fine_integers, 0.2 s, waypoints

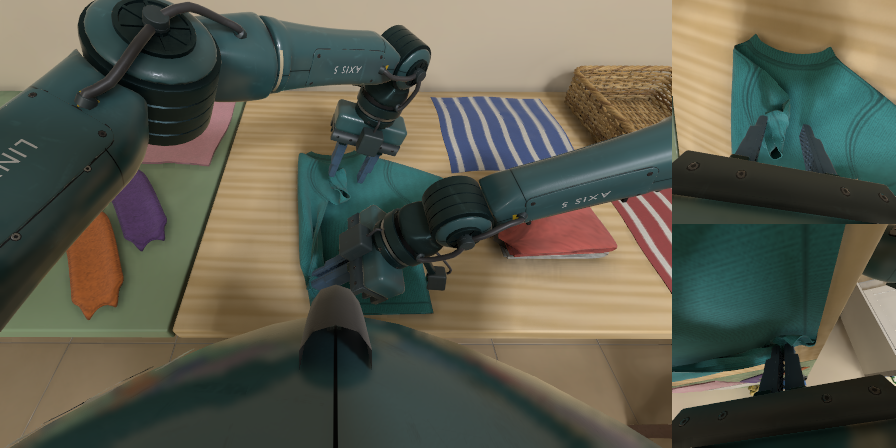R 321 20 23, 0 71 -71, -100 0 0, 4. L 531 -22 35, -1 31 -95, 1 -95 -31, 44. Base. Head 0 52. Camera 104 0 426, 62 0 -79, 0 -100 0
32111,1980,2285,-17624,17534,7302,399,53093,-2160,3486,-28289,-132,122,4377,0,0,0,-10,9061

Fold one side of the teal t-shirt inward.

32125,1923,2094,-17662,17612,7261,601,53093,-1919,3598,-28638,-131,126,4677,-19,-18,-1,9,9055
